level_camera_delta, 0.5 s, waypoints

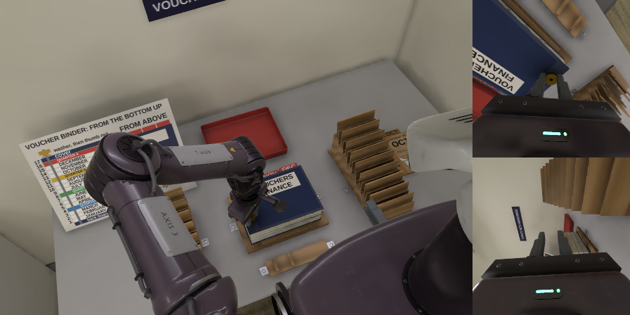R 266 896 450, -33 0 94, 6 100 2, 25. L -43 924 451, 0 100 1, -56 1 -83, 23. Base. Camera 1034, -7 82 57, 100 9 0

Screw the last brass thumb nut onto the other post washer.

R500500500500500501500 L501500500500500500515 B500500500
